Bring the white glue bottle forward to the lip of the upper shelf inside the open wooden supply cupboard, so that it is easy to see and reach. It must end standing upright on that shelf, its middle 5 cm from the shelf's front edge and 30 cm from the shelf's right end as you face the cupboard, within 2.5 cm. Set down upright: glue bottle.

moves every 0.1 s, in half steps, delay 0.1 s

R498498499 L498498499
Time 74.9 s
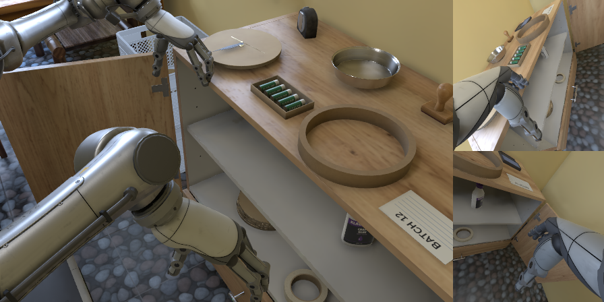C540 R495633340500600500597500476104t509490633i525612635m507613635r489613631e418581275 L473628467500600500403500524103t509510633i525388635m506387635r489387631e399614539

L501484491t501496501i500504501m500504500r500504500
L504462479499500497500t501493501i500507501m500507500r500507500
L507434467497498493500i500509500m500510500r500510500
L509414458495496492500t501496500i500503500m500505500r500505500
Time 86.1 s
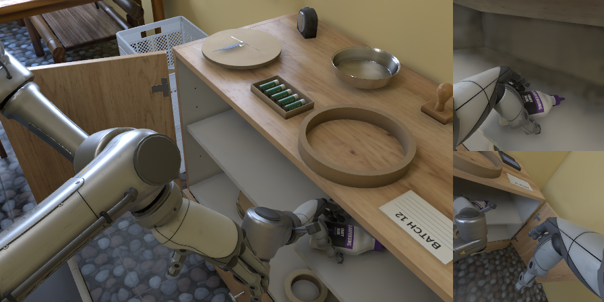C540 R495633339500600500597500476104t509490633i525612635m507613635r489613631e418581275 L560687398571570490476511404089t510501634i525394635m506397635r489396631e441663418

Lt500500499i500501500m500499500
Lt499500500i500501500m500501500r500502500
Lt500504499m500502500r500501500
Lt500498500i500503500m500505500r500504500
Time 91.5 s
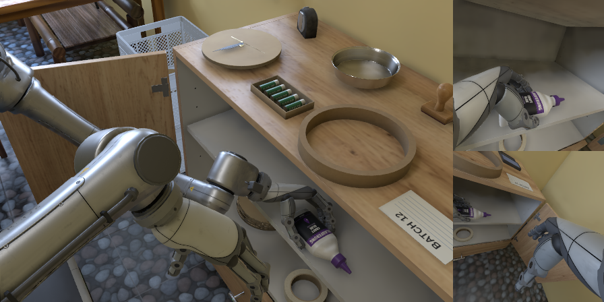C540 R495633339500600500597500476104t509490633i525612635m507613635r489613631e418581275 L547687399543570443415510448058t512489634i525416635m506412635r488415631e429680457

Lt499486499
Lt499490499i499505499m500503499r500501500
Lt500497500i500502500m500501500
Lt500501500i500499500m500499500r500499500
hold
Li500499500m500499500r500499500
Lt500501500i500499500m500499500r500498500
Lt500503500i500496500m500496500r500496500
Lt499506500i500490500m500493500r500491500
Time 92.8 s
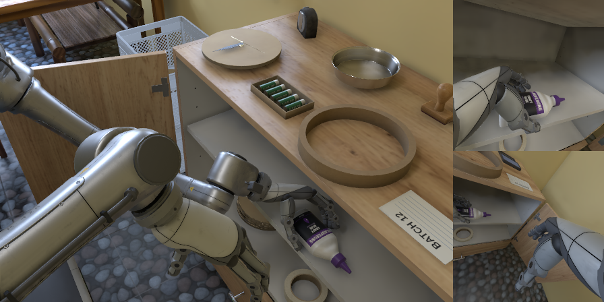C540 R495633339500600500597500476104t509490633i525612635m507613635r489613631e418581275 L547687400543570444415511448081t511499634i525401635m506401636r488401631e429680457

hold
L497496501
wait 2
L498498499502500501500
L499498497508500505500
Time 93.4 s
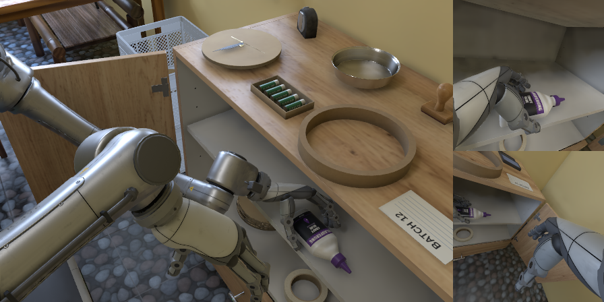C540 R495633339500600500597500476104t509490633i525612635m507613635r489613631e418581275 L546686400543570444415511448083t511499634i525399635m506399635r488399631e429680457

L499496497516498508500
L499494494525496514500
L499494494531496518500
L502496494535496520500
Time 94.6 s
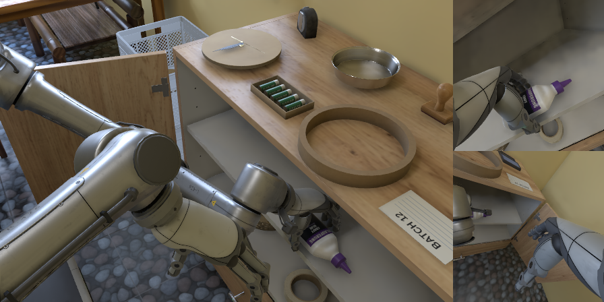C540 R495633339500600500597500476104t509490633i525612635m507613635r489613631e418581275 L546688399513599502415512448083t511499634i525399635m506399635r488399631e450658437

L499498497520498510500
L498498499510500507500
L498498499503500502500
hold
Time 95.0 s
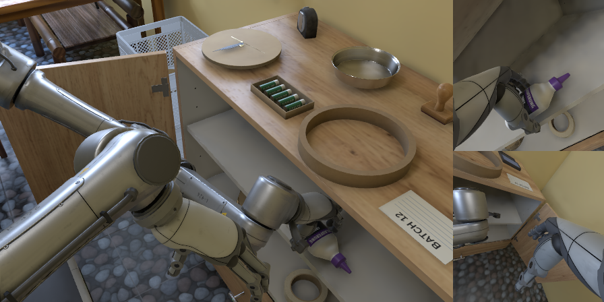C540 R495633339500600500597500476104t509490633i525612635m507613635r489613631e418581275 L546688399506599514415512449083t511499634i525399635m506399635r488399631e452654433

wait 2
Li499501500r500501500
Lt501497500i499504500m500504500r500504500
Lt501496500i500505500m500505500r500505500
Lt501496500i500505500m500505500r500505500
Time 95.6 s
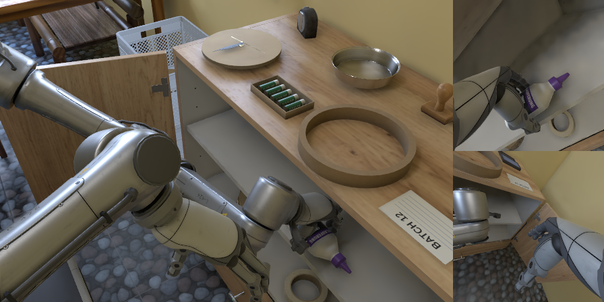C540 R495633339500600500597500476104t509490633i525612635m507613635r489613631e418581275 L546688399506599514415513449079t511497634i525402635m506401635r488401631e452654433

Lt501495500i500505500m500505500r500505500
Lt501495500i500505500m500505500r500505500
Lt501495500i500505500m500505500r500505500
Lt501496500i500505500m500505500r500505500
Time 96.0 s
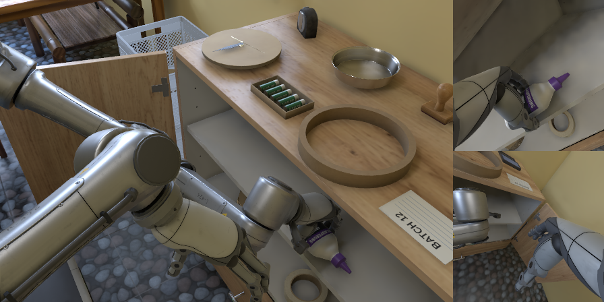C540 R495633339500600500597500476104t509490633i525612635m507613635r489613631e418581275 L546688399506599514415513449067t512491634i525408635m506408636r488408631e452654433

Lt501495500i500505500m500505500r500505500
Lt500500501i500501500m500505500r500505500
Lt500494500i500502500m500501500r500501500
Lt501484499i500507500m500502499r500501500
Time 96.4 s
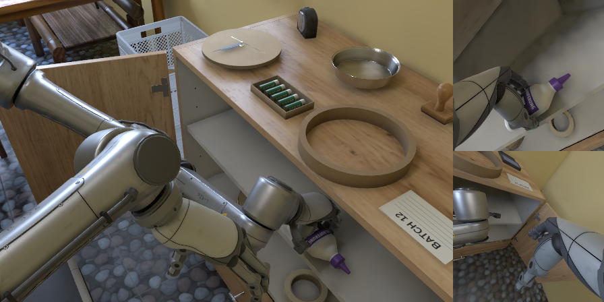C540 R495633339500600500597500476104t509490633i525612635m507613635r489613631e418581275 L546688399506599514415513449062t512490634i525411635m506412636r488412631e452654433

Lt502476497i499511499m500504499r500502500
Lt501477497i499512499m500506499
Lt501477497i499514499m500508499
Lt501478497r500504500
Lt501477497
Lt501477496i499513498
Lt501477497
Lt501477496
Lt501477497
L497496501t501477497
L497492501t501477497
L497490501t501477497
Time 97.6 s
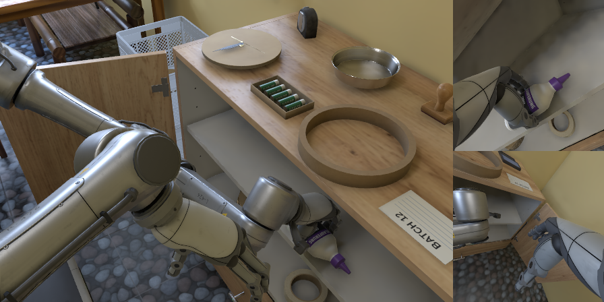C540 R495633339500600500597500476104t509490633i525612635m507613635r489613631e418581275 L546688399506599514415513449058t512487634i525413635m506412635r488412632e452654433

L497486498t501477497
Lt501477497
L497492501t501477497
L499494502t501477497
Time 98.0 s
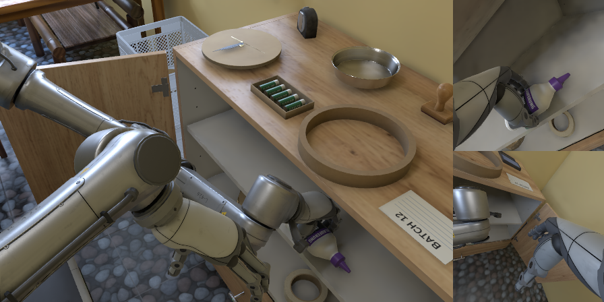C540 R495633339500600500597500476104t509490633i525612635m507613635r489613631e418581275 L546687398506599514415513449058t512487634i525413635m506412636r488412632e452654433

Lt501477497
L497494501t501477497
Lt501477497
L497494501498500499500t501477497
L497490501494500494500t501477497
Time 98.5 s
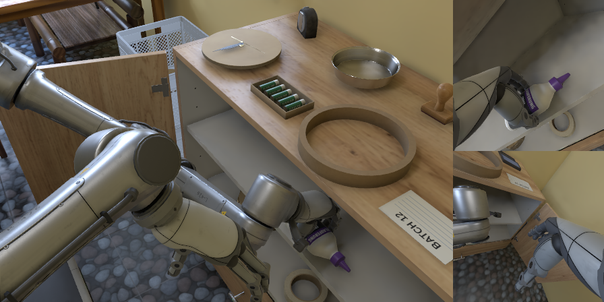C540 R495633339500600500597500476104t509490633i525612635m507613635r489613631e418581275 L546686399506599514415513449058t512487634i525413635m506412636r488412632e452654433

L496486502490500486500t501477497
L495482504484498477500t501477497
L495478504479498474500t500477497
L497478505477498473500t500477497
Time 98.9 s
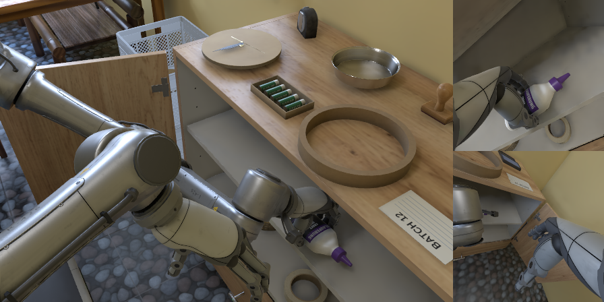C540 R495633339500600500597500476104t509490633i525612635m507613635r489613631e418581275 L546684398518598505417518447058t512487634i525413635m506412636r488412632e450658437

L498478503477496473500t500477497
L496480502474496474500t500476497e480526530
L499480502473496475500t500476497
L501482503472498477500t500476497
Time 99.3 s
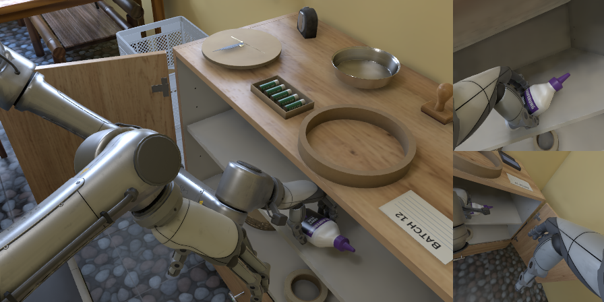C540 R495633339500600500597500476104t509490633i525612635m507613635r489613631e418581275 L546680398536592488422523441058t512488634i525413635m506412636r488412632e445665444

L502484501470500480500t500476497r501503499
L501486503470500480500t500476497
L502486501470498480500t500476496
L502488501470498480500t500476496r500503500
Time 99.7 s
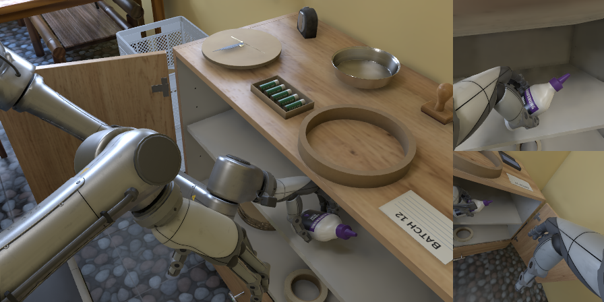C540 R495633339500600500597500476104t509490633i525612635m507613635r489613631e418581275 L548676398549582470426521436058t512488634i525413635m506412635r489412631e440671449

L502490501469500482500t500476496
L503492499468500479500t500477497
L503494499468500479500t500477497e476522508
L503498499470498480500t500476497
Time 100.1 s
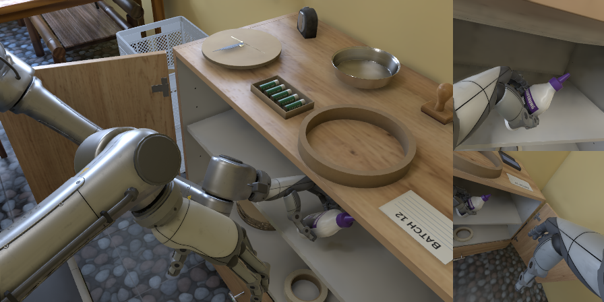C540 R495633339500600500597500476104t509490633i525612635m507613635r489613631e418581275 L549674397560565453429516432058t512487634i525413635m506412635r489412631e434676451

L502496501470498480500t500476497
L503498499468500479500t500476497
L502500501468500479500t500476496
L502502501470498480500t500476496
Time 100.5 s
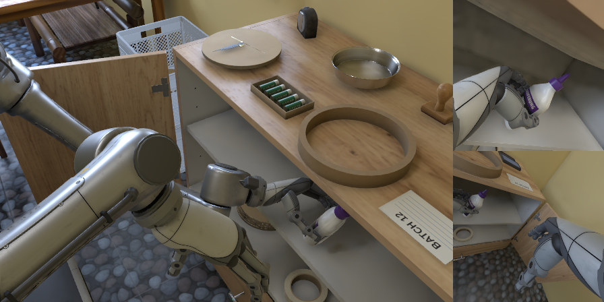C540 R495633339500600500597500476104t509490633i525612635m507613635r489613631e418581275 L550674396567544441431510428058t512488634i525413635m506412635r489412631e428681452

L500504500470498480500t500476496
L500506500468500479500t500477497e472520470
L499506502470500480500t500477497
L497504501477498485500t500477497
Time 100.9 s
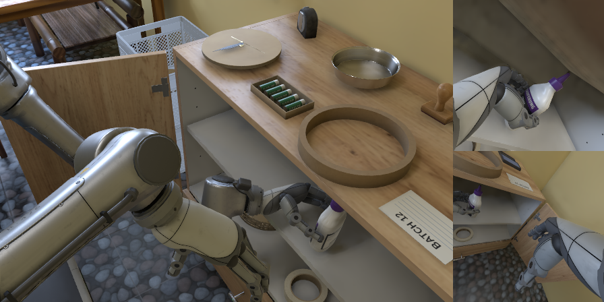C540 R495633339500600500597500476104t509490633i525612635m507613635r489613631e418581275 L551674396572520434432504427058t512487634i525413635m506412635r489412631e422686447

L497504498483500489500t500477497
L498502499t500476497
L499500502497500498500t500476497
Lt500476496
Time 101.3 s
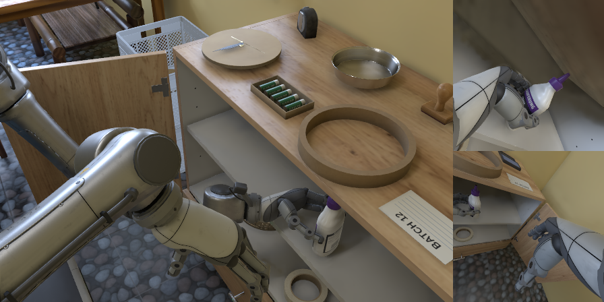C540 R495633339500600500597500476104t509490633i525612635m507613635r489613631e418581275 L551675396573509432432500427058t512487634i525413635m506412635r489412631e418688441

Lt500476496
Lt500476496
L500500500t500477497
L500506500t500477497
L500508500t500477497
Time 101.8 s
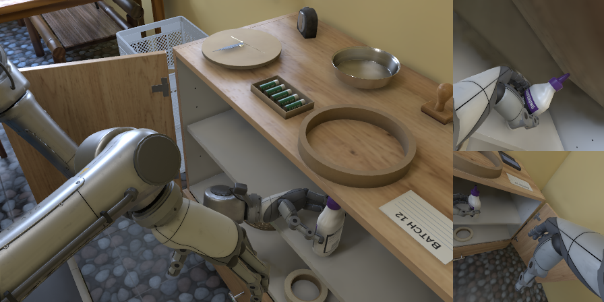C540 R495633339500600500597500476104t509490633i525612635m507613635r489613631e418581275 L551676396573509433432500426058t512487634i525413635m506412635r489412631e418688440

L499504502t500477496
Lt500477496
Lt500477497
Lt499476497m500506499
Lt499476497
Lt499483498i500508499m500504499r500502500
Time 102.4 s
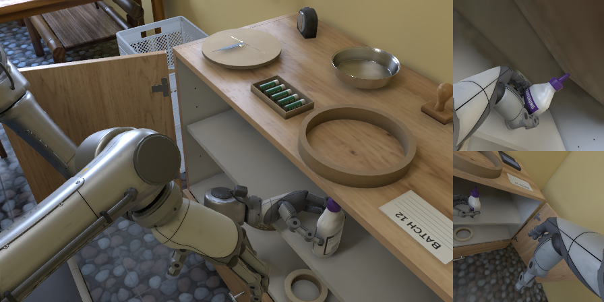C540 R495633339500600500597500476104t509490633i525612635m507613635r489613631e418581275 L551677396573509433432500426058t512487634i525413635m506412635r489412631e417688439

Lt500495500i500502500m500501500r500501500
Lt500501500i500499500m500499500r500499500
hold
Li500499500m500499500r500499500
Lt500499500i500499500m500499500r500499500
L495496504t500502500i500497500m500497500r500496500
L480494516500496500500t499506500i500493500m500494500r500493500
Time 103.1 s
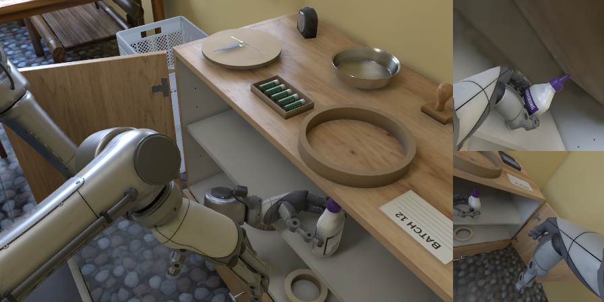C540 R495633339500600500597500476104t509490633i525612635m507613635r489613631e418581275 L551677396573509433432500426063t512490634i525411635m506410636r489410631e417688439

L460492529501492503500t499509500i500491500m500491500r500491500e470518521
L437490535501488503500t499509500i500490500m500490500r500490500e449528527
L420488534503486502500t499509500i500490500m500489500r500489500e436532518
L407486525504482505500t499509500i500490500m500489500r500490500e426532500
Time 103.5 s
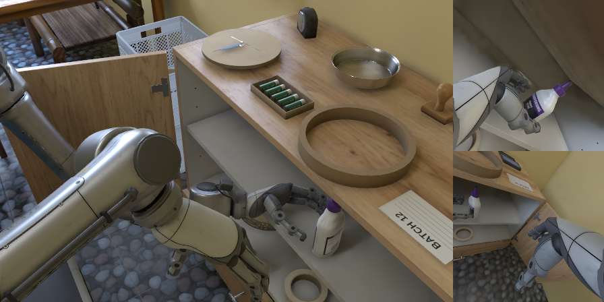C540 R495633339500600500597500476104t509490633i525612635m507613635r489613631e418581275 L542676402577510438437500422084t510500634i525399636m507399636r489399632e411692443

L407484514504480505500t499507500i500492500m500491500r500492500e428526486
L422488506504482505500r500495500e448516495
L446492503502486504500i500498500e473508509
L472494503t500501500e491504511
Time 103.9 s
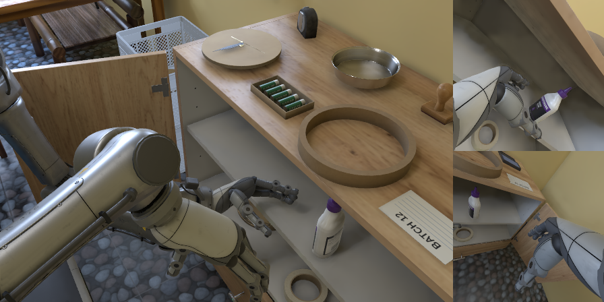C540 R495633339500600500597500476104t509490633i525612635m507613635r489613631e418581275 L525674405584515448448500415102t509508633i525389635m507389636r489389632e397697443

Le499502504
hold
L498498499
hold
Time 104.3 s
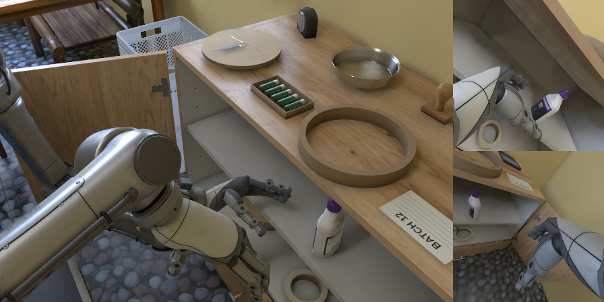C540 R495633339500600500597500476104t509490633i525612635m507613635r489613631e418581275 L523673405585516450449500414103t509509633i525390636m507389636r489388632e396698445

hold
hold
hold
hold
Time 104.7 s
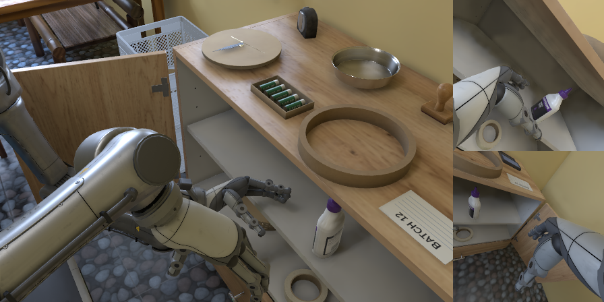C540 R495633339500600500597500476104t509490633i525612635m507613635r489613631e418581275 L523674405585516450449500414103t509509633i525390636m507389636r489388632e395698445

hold
hold
hold
hold
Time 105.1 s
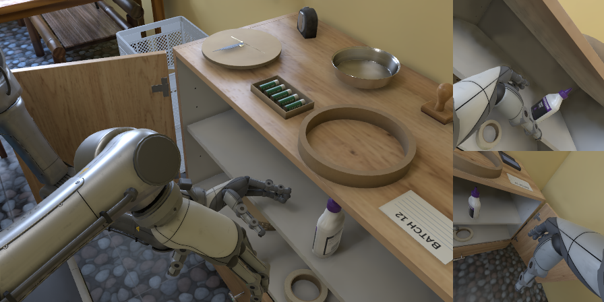C540 R495633339500600500597500476104t509490633i525612635m507613635r489613631e418581275 L523674405585516450449500414103t509509633i525390636m507389636r489388632e395698445

done
